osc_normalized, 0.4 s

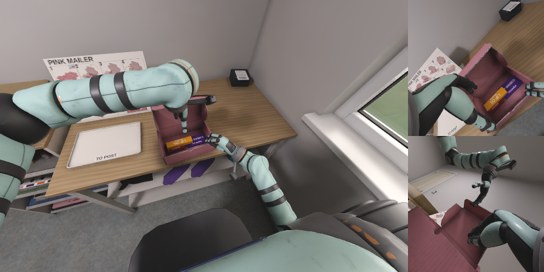R 421 -141 909, 68 56 -47, 37 30 88, 0, tips 12 35 105, 17 43 106, 4 42 105. L 439 -47 1026, -15 -1 -99, -99 -8 15, 71, tips 12 2 105, 18 -81 106, 3 -81 106. Base. Camera 127 -23 1369, 56 -19 -80, -28 -96 3

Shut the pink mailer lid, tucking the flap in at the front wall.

[0.086, 0.228, -0.122, 0.000, 0.000, 0.000, 1.00, 0.000, 0.000, 0.000, -0.006, 0.000, 0.000, 0.000, 0.000, 0.000, 0.308, 0.011, 0.310, -0.021, 0.249, 0.001, -0.74, 0.000, 0.000, 0.000, 0.000, 0.000, 0.000, 0.000, 0.000, 0.000, 0.000, 0.000, 0.000]
